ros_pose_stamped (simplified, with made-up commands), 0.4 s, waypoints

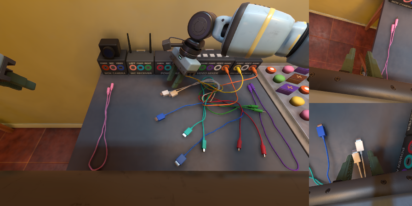R 550 -72 67, -13 32 -94, 93 37 0, 34. L 418 348 186, 35 0 -94, 1 -100 0, 25. Base. Head 0 55. Camera 193 0 430, 57 0 -82, 0 -100 0
right_pose: {position: {x: 0.5502, y: -0.0721, z: 0.0666}, orientation: {x: -0.551, y: -0.816, z: -0.097, w: 0.144}}
right_gripper: {position: 0.0339}
left_pose: {position: {x: 0.4184, y: 0.3479, z: 0.1861}, orientation: {x: 0.984, y: 0.005, z: 0.178, w: 0.002}}
left_gripper: {position: 0.0252}
base: {forward: 0.0000, left: 0.0000, turn_left: 0.000}
head: {pan: 0.001, tilt: 0.964}

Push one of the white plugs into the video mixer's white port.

right_pose: {position: {x: 0.5431, y: -0.0552, z: 0.0502}, orientation: {x: -0.552, y: -0.816, z: -0.097, w: 0.144}}
right_gripper: {position: 0.0279}
left_pose: {position: {x: 0.4185, y: 0.3480, z: 0.1861}, orientation: {x: 0.984, y: 0.005, z: 0.178, w: 0.002}}
base: {forward: 0.0002, left: 0.0000, turn_left: 0.001}
head: {pan: 0.001, tilt: 0.963}
